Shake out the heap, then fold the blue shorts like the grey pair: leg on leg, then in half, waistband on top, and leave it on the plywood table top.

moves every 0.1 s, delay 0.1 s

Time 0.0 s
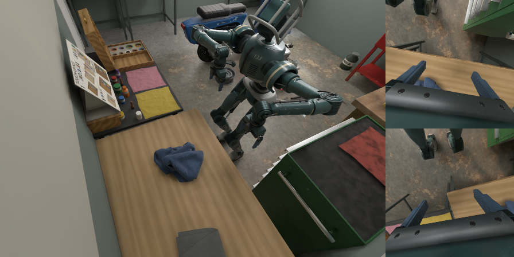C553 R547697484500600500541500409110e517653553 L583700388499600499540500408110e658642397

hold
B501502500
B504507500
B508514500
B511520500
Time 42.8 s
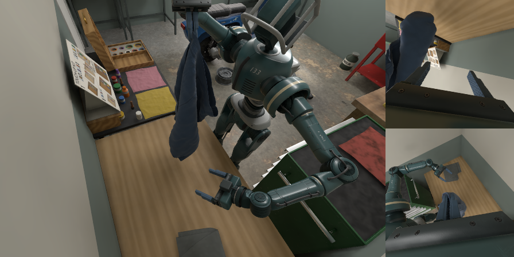C553 R505576392512574434402500481004e500589481 L520673319423541549446500416090e632643318

R489499504500506500500 L498489516501503501500
R487499505500507500500 L497487518501503501500
R486499505500508500500 L497485520501504501500
R485499504499508500500 L497484521501504501500
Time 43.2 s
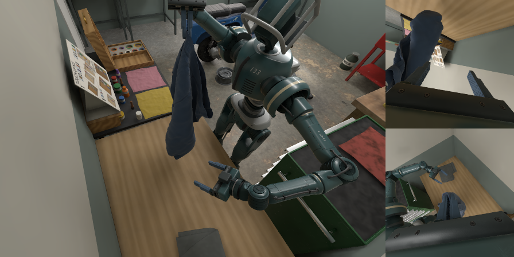C553 R500576393506575434400500491004e500589483 L519668326425540553442500418090e632643318

R485499505499509500500 L497484522501504501500
R485499505500509500500 L496484523501504502500
R484499505500509500500 L496483523502505502500
R483500506500509500500 L497483523502505502500
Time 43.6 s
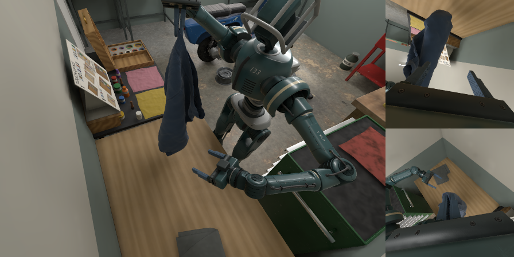C553 R493576395497574433400500504004e500588486 L517662336428537558437500422090e631644318

R483500506500509500500 L497483523501505501500
R484499506499509500500 L497484524501504501500
R485499505499509500500 L497484523501504502500
R486499505500508500500 L497485521501504502500
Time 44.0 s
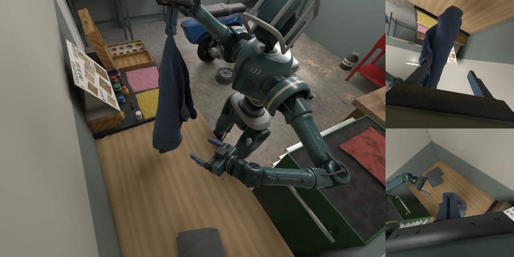C553 R486576397489574434401500517004e500588488 L516655346431535563432500426090e628647317

R487499505500508500500 L497485520501504501500
R487499505500508500500 L497486519501504501500
R488499505500507500500 L498487517501504501500e490504499
R490499504500506500500 L498489515501503501500e492503499
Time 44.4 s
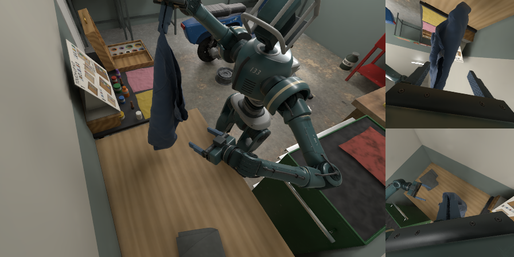C553 R480576399481574436404500528004e500587489 L515649354434533568428500430090e624651317

R492499503500505500500 L498491513501502501500e493502499
R493500502500504501500 L499493510501502501500
R494499502500503501500 L499493508
R496499502499502500500 L499496506501501500500
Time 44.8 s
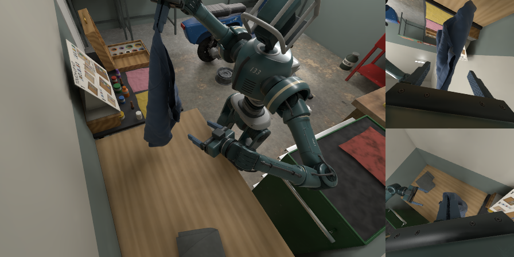C553 R477576400476574438406499535004e500587489 L514645359436531570426500433090e620652316

R498499501 L500497504
R499500500500501500500 L500499501500501500500
hold
L500500500
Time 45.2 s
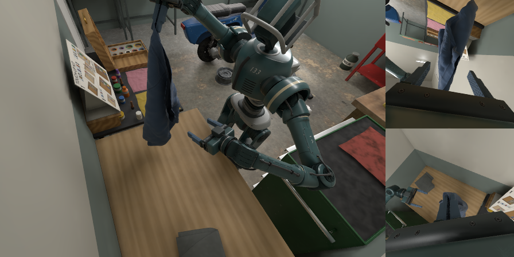C553 R476576401475574438407500537004e500587490 L514644360437531571425500434090e619653316

hold
hold
hold
hold
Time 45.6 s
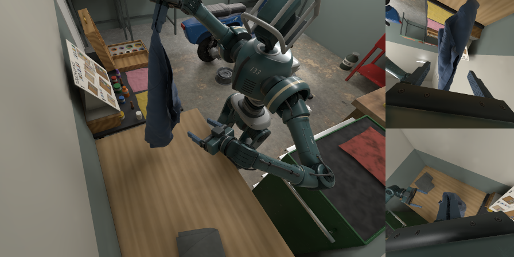C553 R476576401475574438407500537004e500587489 L514644360437531571425500434090e619653316

hold
hold
hold
hold
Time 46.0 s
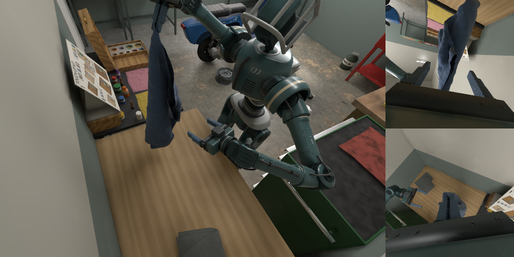C553 R476576401475574438407500537004e500587489 L514644360437531571425500434090e619653316

hold
hold
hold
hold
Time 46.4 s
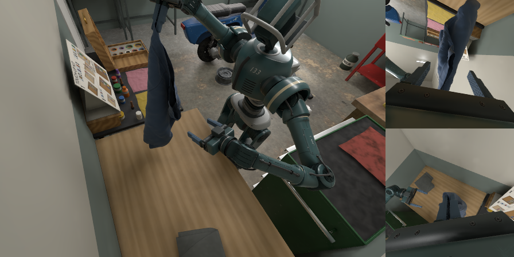C553 R476576401475574438407500537004e500587489 L514644360437531571425500434090e619653316

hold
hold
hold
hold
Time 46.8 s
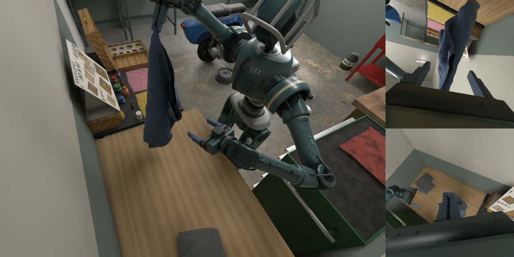C553 R476576401475574438407500537004e500587489 L514644360437531571425500434090e619653316

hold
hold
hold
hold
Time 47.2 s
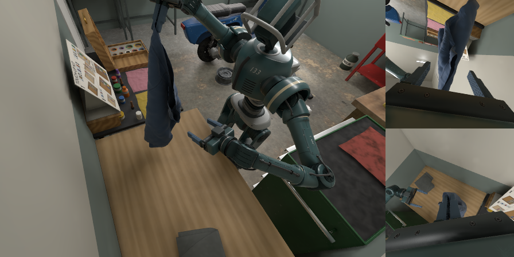C553 R476576401475574438407500537004e500587489 L514644360437531571425500434090e619653316

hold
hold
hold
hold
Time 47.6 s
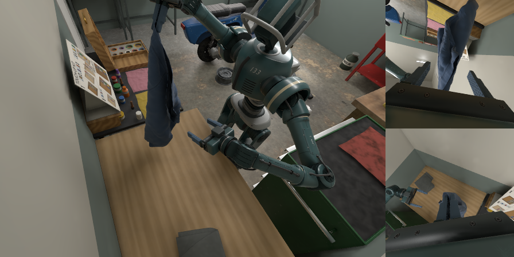C553 R476576401475574438407500537004e500587489 L514644360437531571425500434090e619653316

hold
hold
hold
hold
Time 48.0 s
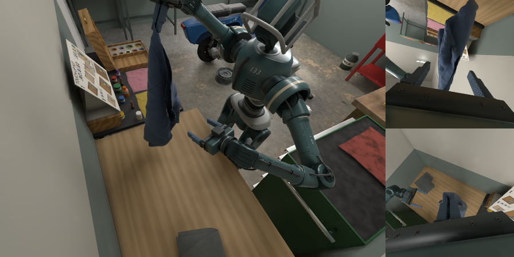C553 R476576401475574438407500537004e500587489 L514644360437531571425500434090e619653316

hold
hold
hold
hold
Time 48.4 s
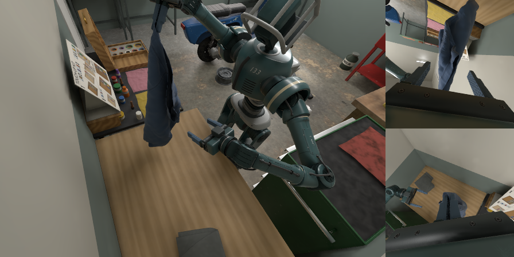C553 R476576401475574438407500537004e500587489 L514644360437531571425500434090e619653316

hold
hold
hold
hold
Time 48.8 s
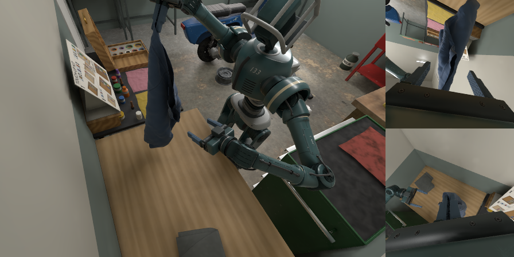C553 R476576401475574438407500537004e500587489 L514644360437531571425500434090e619653316

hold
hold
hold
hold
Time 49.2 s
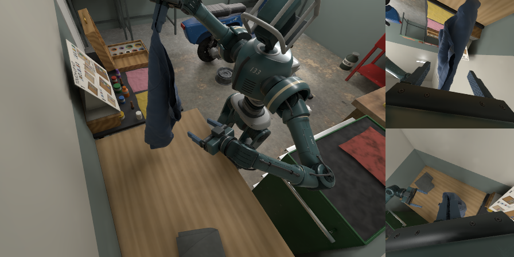C553 R476576401475574438407500537004e500587489 L514644360437531571425500434090e619653316

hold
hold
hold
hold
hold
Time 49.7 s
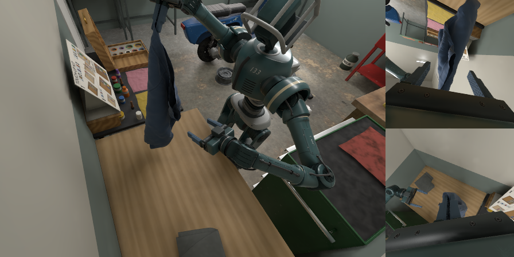C553 R476576401475574438407500537004e500587489 L514644360437531571425500434090e619653316

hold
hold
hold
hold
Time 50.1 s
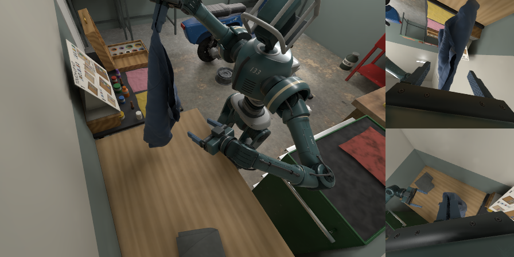C553 R476576401475574438407500537004e500587489 L514644360437531571425500434090e619653316

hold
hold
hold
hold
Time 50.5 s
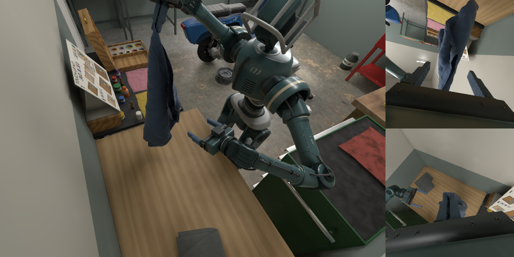C553 R476576401475574438407500537004e500587489 L514644360437531571425500434090e619653316

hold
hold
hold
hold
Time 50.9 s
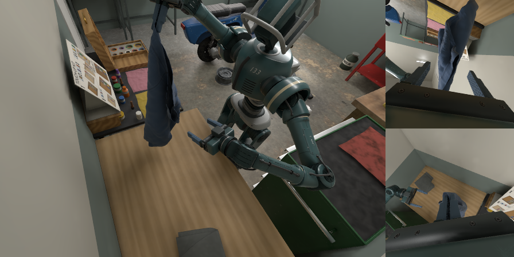C553 R476576401475574438407500537004e500587489 L514644360437531571425500434090e619653316

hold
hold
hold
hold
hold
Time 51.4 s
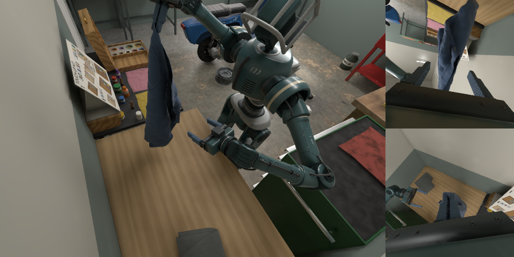C553 R476576401475574438407500537004e500587489 L514644360437531571425500434090e619653316

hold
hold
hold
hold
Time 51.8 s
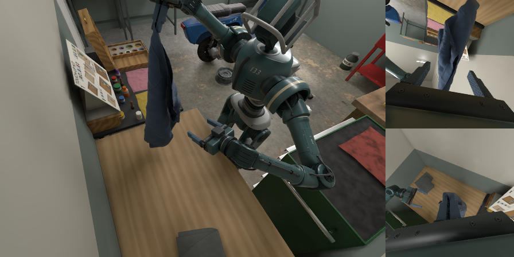C553 R476576401475574438407500537004e500587489 L514644360437531571425500434090e619653316

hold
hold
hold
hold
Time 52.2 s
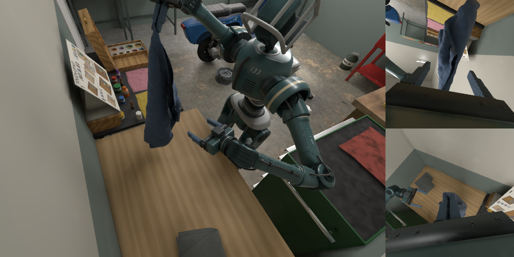C553 R476576401475574438407500537004e500587489 L514644360437531571425500434090e619653316

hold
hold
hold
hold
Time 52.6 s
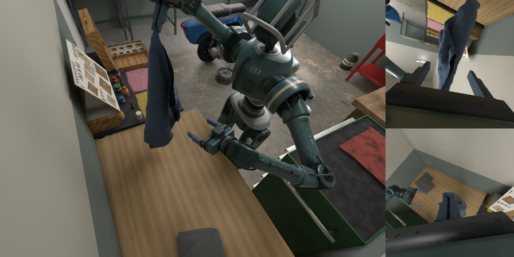C553 R476576401475574438407500537004e500587489 L514644360437531571425500434090e619653316

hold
L496502504499500500475
L490504508499501499500
L483507514498502498500
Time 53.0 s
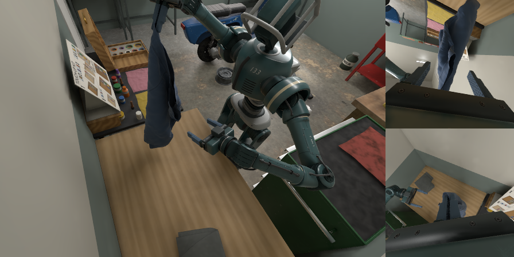C553 R476576401475574438407500537004e500587489 L513644361437531571425500434089e618653316

L478509517497502498500
L475510520496502498500
L474511521496502497500
L474511521497502497500
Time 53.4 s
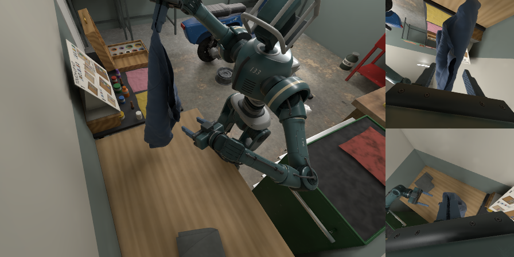C553 R476576401475574438407500537004e500587489 L504648367440536572423500436065e605658317

L476510519497502498500
L482508515497502498500
L488505510
L494502505
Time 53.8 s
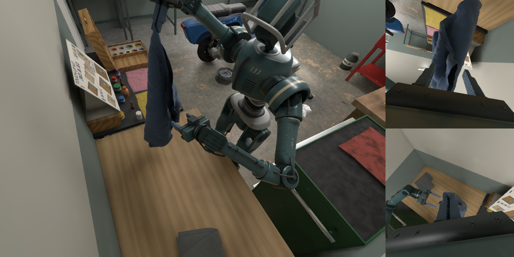C553 R476576401475574438407500537004e500587489 L494652375444541572421500439065e591661320

L498501502
L500500500499500500500
hold
hold
